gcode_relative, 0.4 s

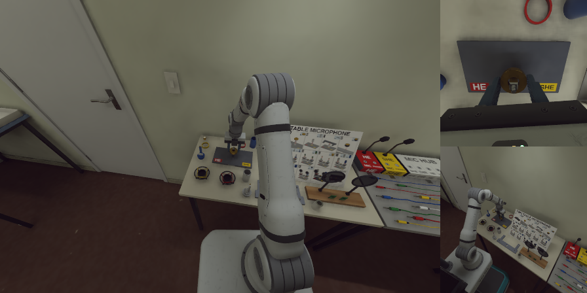R 607 73 78, 1 0 -100, -9 -100 0, 46. Base. Camera 4 150 734, 69 0 -72, 1 -100 0

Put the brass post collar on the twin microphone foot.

G91 G1 X0.5 Y0.0 Z-38.6 A0.0 B0.0 C0.0 S41.6
